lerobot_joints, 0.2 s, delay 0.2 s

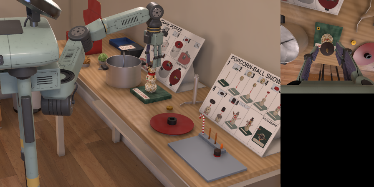R joints -69 112 81 68 72 106 -24, 722 312 179, 1 0 -100, 36 -93 1, 53. Torso joints 618. Base. Camera 25 -1491 914, 30 85 -42, 95 -32 4
{"j1.pos": -69.2, "j2.pos": 111.8, "j3.pos": 80.9, "j4.pos": 68.0, "j5.pos": 72.2, "j6.pos": 105.6, "j7.pos": -24.3, "grip.pos": 44, "t1.pos": 617.9, "forward.pos": 0.0, "left.pos": 0.0, "turn_left.pos": 0.0}

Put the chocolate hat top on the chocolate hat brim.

{"j1.pos": -68.6, "j2.pos": 112.9, "j3.pos": 80.5, "j4.pos": 66.2, "j5.pos": 71.7, "j6.pos": 106.8, "j7.pos": -23.6, "grip.pos": 46, "t1.pos": 618.1, "forward.pos": -0.1, "left.pos": 0.0, "turn_left.pos": 0.0}
